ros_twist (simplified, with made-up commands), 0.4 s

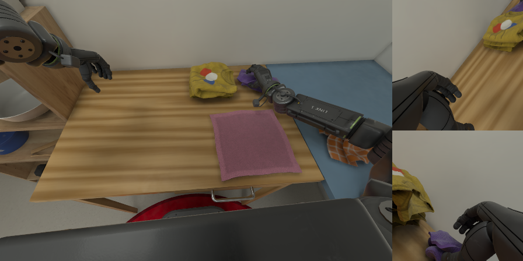R 647 -294 828, 72 14 -68, 67 13 73, 40, tips 13 13 104, 17 65 105, 3 66 105, -10 66 102, -23 68 92. L 499 226 972, 0 0 -100, -95 30 0, 44, tips 12 -11 104, 18 -68 106, 3 -68 105, -10 -68 102, -23 -70 92. Base. Head -6 57. Camera 122 -7 1265, 54 -5 -84, -10 -100 0

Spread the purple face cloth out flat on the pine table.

right_twist: {linear: {x: 0.033, y: 0.008, z: -0.002}, angular: {x: 0.00, y: 0.00, z: 0.00}}
right_gripper: {position: 0.040}
right_thumb: {thumb_x: 0.000, thumb_y: 0.000, thumb_z: 0.000}
right_index: {index_x: 0.000, index_y: 0.000, index_z: 0.000}
right_middle: {middle_x: 0.000, middle_y: 0.000, middle_z: 0.000}
right_ring: {ring_x: 0.000, ring_y: 0.000, ring_z: 0.000}
right_little: {little_x: 0.000, little_y: 0.000, little_z: 0.000}
left_twist: {linear: {x: 0.000, y: 0.000, z: 0.000}, angular: {x: 0.00, y: 0.00, z: 0.00}}
left_gripper: {position: 0.044}
left_thumb: {thumb_x: 0.000, thumb_y: 0.000, thumb_z: 0.000}
left_index: {index_x: 0.000, index_y: 0.000, index_z: 0.000}
left_middle: {middle_x: 0.000, middle_y: 0.000, middle_z: 0.000}
left_ring: {ring_x: 0.000, ring_y: 0.000, ring_z: 0.000}
left_little: {little_x: 0.000, little_y: 0.000, little_z: 0.000}
cmd_vel: {linear: {x: 0.000, y: 0.000}, angular: {z: 0.000}}
head: {pan: 0.00, tilt: 0.00}
